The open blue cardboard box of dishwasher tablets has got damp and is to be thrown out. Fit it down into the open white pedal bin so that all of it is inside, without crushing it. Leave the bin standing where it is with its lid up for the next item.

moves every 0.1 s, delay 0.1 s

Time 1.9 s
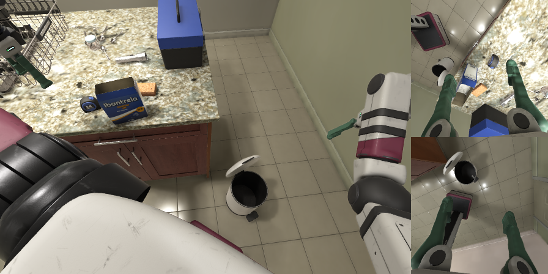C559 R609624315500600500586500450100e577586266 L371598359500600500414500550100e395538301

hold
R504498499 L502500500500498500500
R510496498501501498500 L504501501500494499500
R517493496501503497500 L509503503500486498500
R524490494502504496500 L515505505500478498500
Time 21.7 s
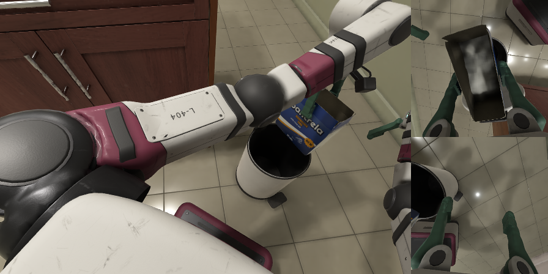C559 R631615309513599505579492439100e588580261 L575597328514597483412504452071e520557301

R499519500e500521500 L500517499e501518500
R499520500e500522500 L500518500e500519500
R500522500e500522500 L499520500e500521500
R500520500e500522500 L499519500e500521500
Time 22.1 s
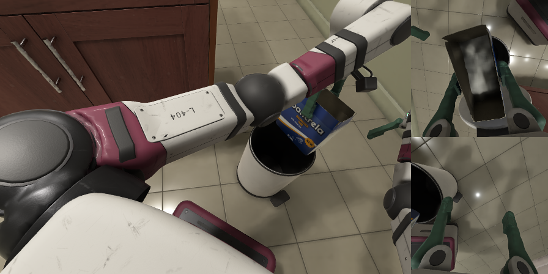C559 R631615309513599505579492439100e588580261 L575596328514597483412504453071e520557301

R500520499e500522500 L499519499e500520500
R500519499e500521499 L500517500e500519500
R500519500e500521500 L500517500e500518500
R499516500e500520501 L499514500e501518500
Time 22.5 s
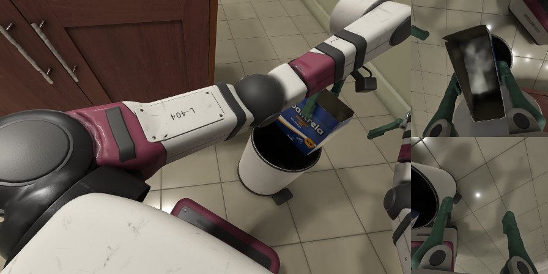C559 R631615309513599505579492439100e589580261 L575597328514597483412504453071e520557301

R499512500e501517500 L499510500e500515501
R500507500e501511500 L499506500e501509500
R500503499
hold
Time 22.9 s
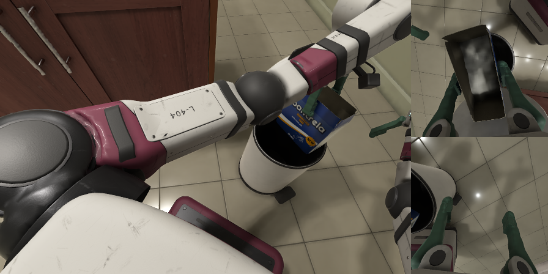C559 R631613309513599505579492439100e589580261 L575595328514597483412504452071e520557301

hold
L500499499
hold
hold
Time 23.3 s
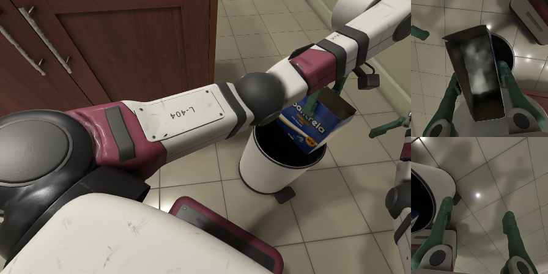C559 R631613309513599505579492439100e589580261 L575595328514597483412504453071e520557301

R500501500 L500500500
R500506500e500507500 L500505500e501504500
R499512500e500514500 L499511500e500511500
R499518500e500519500 L499516500e500517500
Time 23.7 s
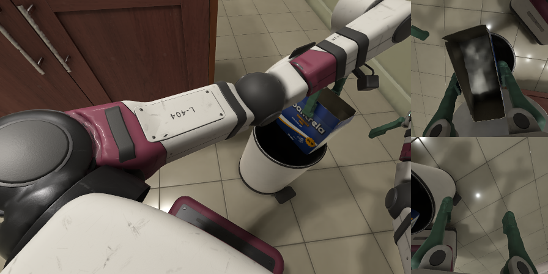C559 R632613309513599505579492439100e589579262 L575595328514597483412504453071e520556301

R500522500e499521499 L500520500e500520500
R500525499e499523499 L500523500e500521499
R500522500e499522499 L499520500e500520500
R500519500e500521500 L499517500e500519500
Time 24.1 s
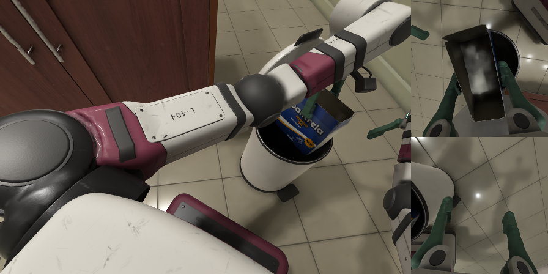C559 R631615309513599504579492439100e588580261 L575597328514597483412504452071e520557301

R500519500e500521500 L500517500e501519500
R500520500e500522500 L500518500e501519500
R500521500e500522500 L500520500e500521500
R500521500e500522499 L499519500e500521500
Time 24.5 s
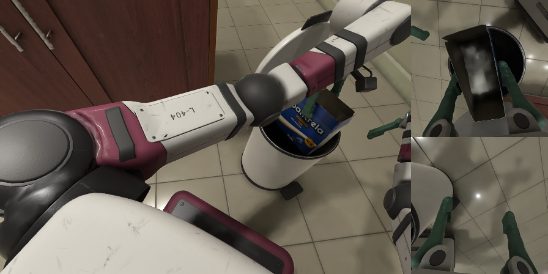C559 R631615309513599505579492439100e588580261 L575597328514597483412504453071e520557301

R500520499e500522499 L499519500e500520500
R500519499e500521499 L500518499e500519500
R500519500e500520500 L500517499e501518500
R500519500e500520500 L500517500e500518500
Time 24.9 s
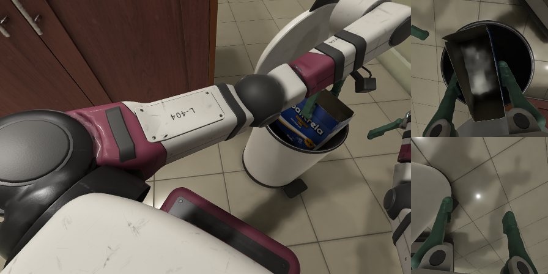C559 R631615309513599505579492439100e589580261 L575597328514597483412504453071e520557301

R499519500e500521500 L499517500e500518500
R500519500e500520500 L499517500e500519500
R500518500e500520500 L500516500e500518500
R500516500e500520500 L500514500e501517500
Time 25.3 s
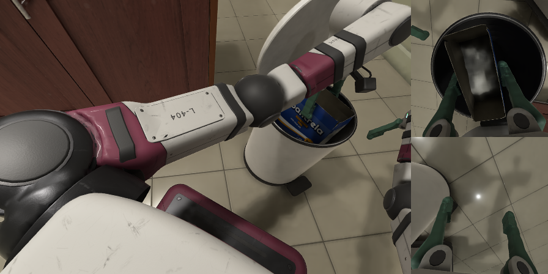C559 R631615309513599505579492439100e589580261 L575597328514597483412504452071e520557301

R500512500e501517501 L500510500e501514501
R500505500 L499504500
hold
L500498500501500500500
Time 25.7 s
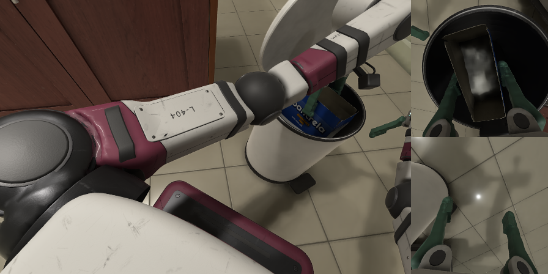C559 R631613309513599504579492439100e589580262 L575595328514597483412504452071e520557301

hold
hold
hold
L499501502500499500500
L498506504
